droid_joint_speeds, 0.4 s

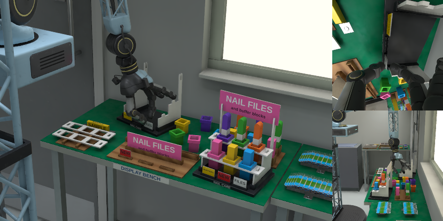R joints -14 61 -11 118 40 -9 -21, 625 -33 843, 19 -25 -95, 96 -13 23, 13, tips 0 -19 176, 30 125 157, 0 17 178, -30 124 157. Torso joints 716. Camera -756 -957 1605, 78 48 -41, 53 -85 2

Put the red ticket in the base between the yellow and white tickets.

[0.38, -0.33, 0.34, 0.51, -0.55, -0.31, 0.11, 0.91, 0.000, 0.000, 0.000, 0.000, 0.000, 0.000, 0.000, 0.000, 0.000, 0.000, 0.000, 0.000, 0.000]
